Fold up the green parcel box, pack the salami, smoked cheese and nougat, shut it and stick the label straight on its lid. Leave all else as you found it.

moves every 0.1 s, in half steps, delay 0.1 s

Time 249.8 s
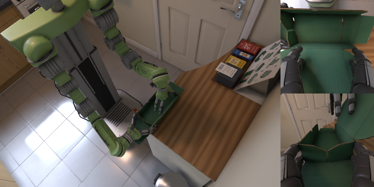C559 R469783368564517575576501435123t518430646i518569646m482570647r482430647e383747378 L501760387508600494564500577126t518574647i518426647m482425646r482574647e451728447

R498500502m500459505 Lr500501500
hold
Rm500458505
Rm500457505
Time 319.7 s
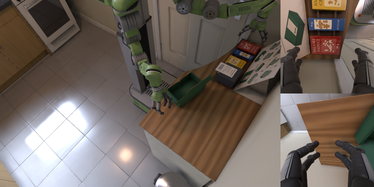C559 R497758374514593465569516571042t518471646i518529647m482529647r482471647e465743455 L654764501499600500423500564126t519580643i518420643m482420643r482580643e583716525

L500500498
hold
hold
L498498500
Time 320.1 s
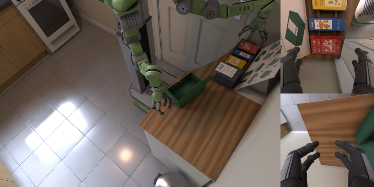C559 R497758374514593466568516571042t518471646i518529647m482529647r482471647e465743455 L655764501500600500423500564126t519580643i518420643m482420643r482580643e583716525

hold
hold
L500534496502498498500t500501499i500498499m500498499r500502499
L502570494
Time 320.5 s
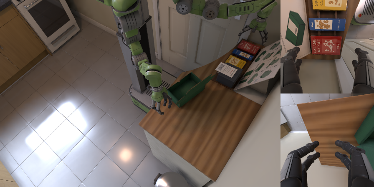C559 R497758374514593466568516571042t518471646i518529647m482529647r482471647e465743455 L655764501500600500423500564126t519580643i518420643m482420643r482580643e583716525

L502584496
L500576500m500499500r500501500
L498556502
L498534502
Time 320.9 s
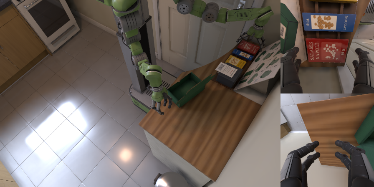C559 R497758374514593466568516571042t518471646i518529647m482529647r482471647e465743455 L655780500500600501423499563126t519581642i518419642m482419642r482581642e582722524

L498514500
hold
L498500500
hold
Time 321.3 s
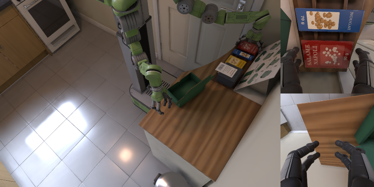C559 R497758374514593466568516571042t518471646i518529647m482529647r482471647e465743455 L655785500500600501423500563126t519581642i518419642m482419642r482582642e582724524

Lt500497502i500502502m500503502r500497502
Lt500495503i500504503m500506503r500495503
Li500505503r500495503
Lt500496502i500507503m500506503r500495503
Li500507502m500504502r500495502
